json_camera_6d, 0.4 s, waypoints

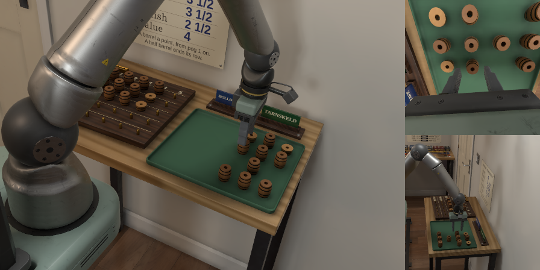R 109 -1 1043, -9 80 59, -40 51 -76, 46. Base. Camera 1526, 9 -80 -59
{"arm": {"position": [0.109, -0.001, 1.043], "rotation": [0.912, 0.307, -0.272, -0.400, 0.515, -0.759], "gripper": 0.046}, "base": [0.000, 0.000, 0.000]}

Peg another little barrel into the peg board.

{"arm": {"position": [0.105, 0.027, 1.065], "rotation": [0.912, 0.307, -0.274, -0.400, 0.514, -0.759], "gripper": 0.046}, "base": [0.000, 0.000, 0.000]}
